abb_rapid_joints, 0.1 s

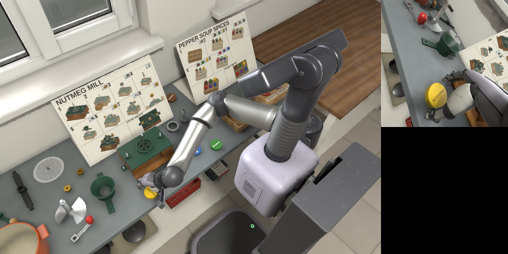R joints 82 -12 70 98 41 75 -82, 337 245 20, 0 -1 -100, 91 42 0, 67, tips 13 -1 104, 20 80 106, 5 79 106, -8 34 55. Torso joints 691. Base. Camera -118 421 1019, 47 -38 -79, -63 -78 0
MoveAbsJ [82.4,-12.2,69.7,97.5,41.3,75.1,-81.6], vmax, fine, tool0;
g_MoveTo 67.4;
Set_thumb [12.8,-0.5,104.4];
Set_index [19.9,79.6,105.6];
Set_middle [5.1,79.3,105.5];
Set_ring [-8.3,33.7,55.1];
Set_torso [691.4];
Set_base [0.0,0.0,0.0];

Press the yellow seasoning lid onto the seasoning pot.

MoveAbsJ [81.8,-12.4,68.8,96.8,40.6,74.4,-81.2], vmax, fine, tool0;
Set_thumb [12.9,-0.2,104.5];
Set_index [19.9,80.3,105.5];
Set_middle [5.0,79.9,105.4];
Set_ring [-8.3,33.4,55.3];
Set_base [-0.1,0.0,0.0];
